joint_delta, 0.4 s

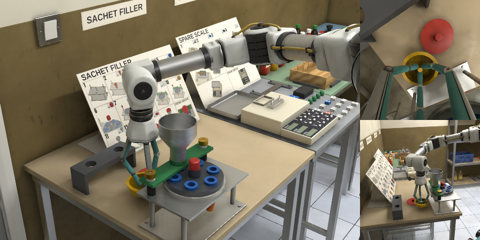R joints 71 56 -82 83 -100 80 25, 551 -323 49, 0 0 -100, -100 -2 0, 10, tips 0 -11 199, 10 6 200, -10 6 199. Torso joints 433. Base. Camera 262 724 776, 16 -88 -44, -98 -17 -1

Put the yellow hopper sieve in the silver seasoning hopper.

R584514531532537608511490t500504499i493496497m506497498 B500500500
